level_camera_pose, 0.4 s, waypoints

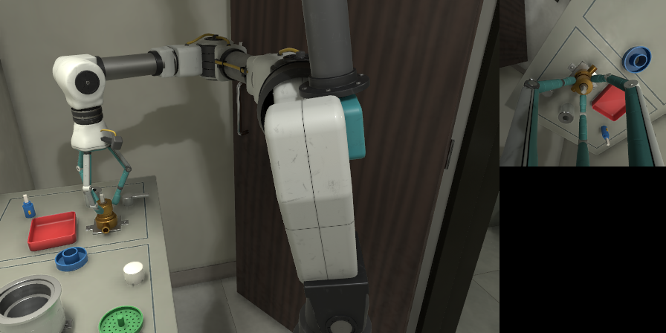R -341 485 803, 0 100 0, -89 0 -45, 38, tips 0 -23 199, 24 12 200, -22 14 199. Base. Camera 548, 0 44 90, 100 0 0
R415621451500600500411500455038t500500500i500500500m500500500 B500500500

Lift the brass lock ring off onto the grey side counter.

R415622450500600500402500522047t500494500i503503500m497503500
